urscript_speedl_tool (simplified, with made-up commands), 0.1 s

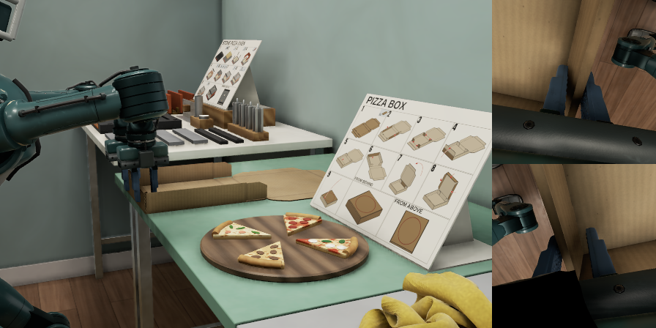R -236 364 1272, 3 100 1, 92 -3 39, 29. L -296 373 1402, 4 100 2, -92 4 -39, 16. Base. Camera 1198, 0 22 98, 100 0 0

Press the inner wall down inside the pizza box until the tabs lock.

right: speedl(in_tool([0.000, -0.019, 0.015, 0.00, 0.00, 0.00]), a=5)
right: rq_move(211)
left: speedl(in_tool([0.000, 0.000, 0.000, 0.00, 0.00, 0.00]), a=5)
left: rq_move(238)
set_base([0.000, 0.000, 0.00])
